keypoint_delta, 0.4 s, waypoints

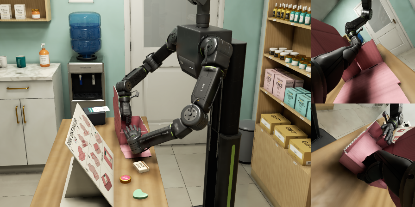R -148 732 1813, -8 98 19, 22 20 -95, 9, tips 12 27 104, 19 48 103, 5 49 102, -8 36 43, -19 36 43. L -90 754 1615, 0 78 63, 26 60 -75, 24, tips 41 -88 63, 23 -121 81, 4 -129 86, -15 -122 82, -33 -101 74. Base. Camera 768, 0 32 95, 100 -1 0

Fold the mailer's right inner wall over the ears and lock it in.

R495503501505503490501499508t502515495i500497499m500497500r499500504l501500500 L497503501502503498500498504t502502503m500500500l498505504 B500500500
